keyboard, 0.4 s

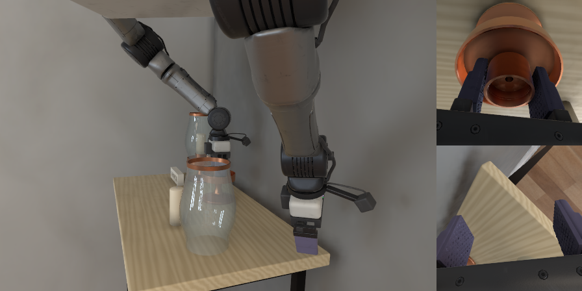R 189 259 585, 22 91 36, -32 41 -85, 94. L 7 250 1001, 0 100 0, 22 0 -98, 48. Base. Camera 351, 0 16 99, 100 -2 0

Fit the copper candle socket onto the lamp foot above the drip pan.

L> z15
